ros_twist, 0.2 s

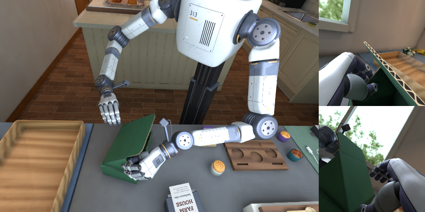R 545 -64 138, 29 72 -64, 37 53 76, 65, tips 15 7 124, 21 86 126, 4 86 125, -12 87 122, -28 89 109. L 645 111 124, 51 -68 -52, -86 -45 -26, 0, tips 15 -39 124, 21 -52 126, 3 -49 125, -13 -47 121, -28 -49 109. Base. Camera 790 342 696, -56 -44 -70, -67 73 8

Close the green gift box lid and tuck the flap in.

right_twist: {linear: {x: 0.140, y: 0.045, z: -0.035}, angular: {x: -0.23, y: 0.35, z: 0.51}}
right_gripper: {position: 0.065}
right_thumb: {thumb_x: 0.000, thumb_y: 0.000, thumb_z: 0.000}
right_index: {index_x: 0.000, index_y: 0.000, index_z: 0.000}
right_middle: {middle_x: 0.000, middle_y: 0.000, middle_z: 0.000}
right_ring: {ring_x: 0.000, ring_y: 0.000, ring_z: 0.000}
right_little: {little_x: 0.000, little_y: 0.000, little_z: 0.000}
left_twist: {linear: {x: 0.000, y: 0.000, z: 0.000}, angular: {x: 0.00, y: 0.00, z: 0.00}}
left_gripper: {position: 0.000}
left_thumb: {thumb_x: 0.000, thumb_y: 0.000, thumb_z: 0.000}
left_index: {index_x: 0.000, index_y: 0.000, index_z: 0.000}
left_middle: {middle_x: 0.000, middle_y: 0.000, middle_z: 0.000}
left_ring: {ring_x: 0.000, ring_y: 0.000, ring_z: 0.000}
left_little: {little_x: 0.000, little_y: 0.000, little_z: 0.000}
cmd_vel: {linear: {x: 0.000, y: 0.000}, angular: {z: 0.00}}
